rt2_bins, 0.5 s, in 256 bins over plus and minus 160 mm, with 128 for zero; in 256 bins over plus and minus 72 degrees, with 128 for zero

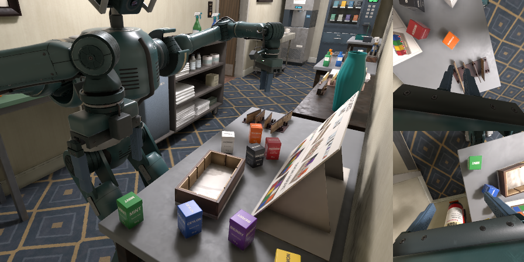R 379 -354 232, 1 0 -100, 0 100 0, 110. L 405 381 211, -1 0 -100, -80 59 0, 23. Base. Camera 732 -622 516, -48 76 -44, 84 55 2

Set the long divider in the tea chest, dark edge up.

0 129 120 120 128 128 128 0 154 204 69 128 127 170 201 128 128 128
